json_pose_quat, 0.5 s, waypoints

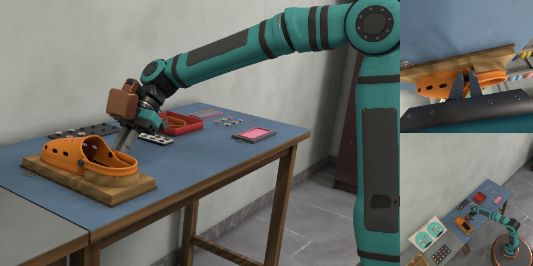R 628 316 60, -15 65 -74, -97 -22 0, 14. Base. Camera -260 946 442, 67 -69 -28, -69 -72 9
{"arm": {"position": [0.628, 0.316, 0.060], "rotation": [0.222, -0.729, 0.582, 0.283], "gripper": 0.014}, "base": [0.000, 0.000, 0.000]}

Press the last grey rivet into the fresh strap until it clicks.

{"arm": {"position": [0.629, 0.309, 0.062], "rotation": [0.222, -0.729, 0.582, 0.282], "gripper": 0.030}}
